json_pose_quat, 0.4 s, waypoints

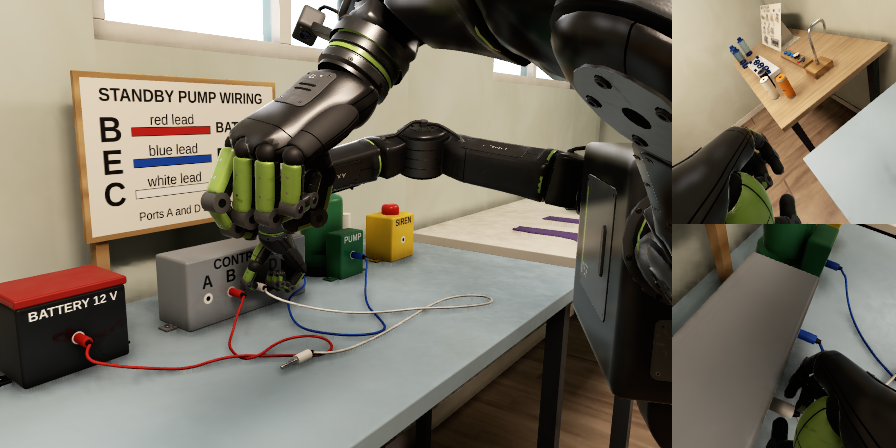R 608 -198 39, 43 11 -89, -41 -86 -31, 12, tips 17 28 107, 17 66 107, 6 44 74, -10 40 66, -21 39 60. L 392 290 253, 11 -8 -99, -58 -82 0, 12, tips 17 -27 106, 18 -66 108, 7 -43 74, -10 -40 66, -21 -39 59. Base. Camera 231 699 352, 25 -95 -19, -97 -25 0
{"right": {"position": [0.608, -0.198, 0.039], "rotation": [0.111, -0.943, 0.240, -0.201], "gripper": 0.012, "thumb": [0.017, 0.028, 0.107], "index": [0.017, 0.066, 0.107], "middle": [0.006, 0.044, 0.074], "ring": [-0.010, 0.040, 0.066], "little": [-0.021, 0.039, 0.060]}, "left": {"position": [0.392, 0.290, 0.253], "rotation": [0.021, 0.951, -0.302, 0.067], "gripper": 0.012, "thumb": [0.017, -0.027, 0.106], "index": [0.018, -0.066, 0.108], "middle": [0.007, -0.043, 0.074], "ring": [-0.010, -0.040, 0.066], "little": [-0.021, -0.039, 0.059]}, "base": [0.000, 0.000, 0.000]}

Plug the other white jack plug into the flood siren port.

{"right": {"position": [0.548, -0.164, 0.100], "rotation": [0.112, -0.955, 0.193, -0.197], "thumb": [0.017, 0.027, 0.106], "middle": [0.006, 0.043, 0.073]}, "left": {"index": [0.017, -0.066, 0.107], "middle": [0.007, -0.044, 0.073], "little": [-0.021, -0.040, 0.059]}}
